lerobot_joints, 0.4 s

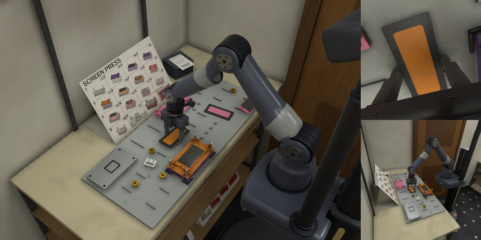R joints -3 53 82 6 45 89, 549 40 29, 0 8 -100, -100 2 0, 65. Torso joints 556. Base. Camera -94 852 1153, 42 -57 -71, -80 -60 -1
{"j1.pos": -2.6, "j2.pos": 53.3, "j3.pos": 82.0, "j4.pos": 6.4, "j5.pos": 44.8, "j6.pos": 89.1, "grip.pos": 59, "t1.pos": 555.7, "forward.pos": 0.0, "left.pos": 0.0, "turn_left.pos": 0.0}

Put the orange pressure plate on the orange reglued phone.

{"j1.pos": -2.4, "j2.pos": 51.3, "j3.pos": 82.1, "j4.pos": 6.2, "j5.pos": 46.6, "j6.pos": 89.2, "grip.pos": 55, "t1.pos": 555.7, "forward.pos": 0.2, "left.pos": -0.1, "turn_left.pos": 0.0}
